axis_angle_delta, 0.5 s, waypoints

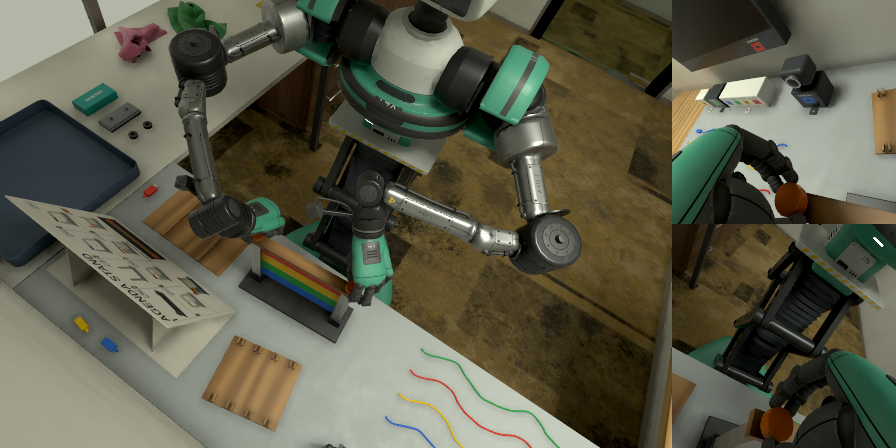R 427 -109 229, 0 0 -100, -98 19 0, 25, tips 15 26 125, 24 66 126, 7 67 125, -10 41 66, -22 39 60. L 424 123 229, 0 0 -100, -76 -66 0, 25, tips 15 -26 125, 24 -66 126, 6 -66 125, -10 -41 66, -22 -39 59. Base. Camera 786 142 990, -52 -13 -84, -48 87 16

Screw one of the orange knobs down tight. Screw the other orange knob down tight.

right position: 0.1 -0.1 0.0; gripper: 0.8; thumb: 0.1 1.6 -0.4; index: -0.1 -0.8 -0.2; middle: -0.1 -0.5 -0.2; ring: 0.0 0.0 -0.2; little: 0.1 0.1 -0.2
left position: 0.0 -0.1 0.0; gripper: 0.8; thumb: 0.1 -1.3 -0.3; index: -0.1 0.5 -0.2; middle: 0.0 0.5 -0.2; ring: 0.0 0.0 -0.4; little: 0.1 -0.1 -0.3
base: 0.0 0.0 0.0
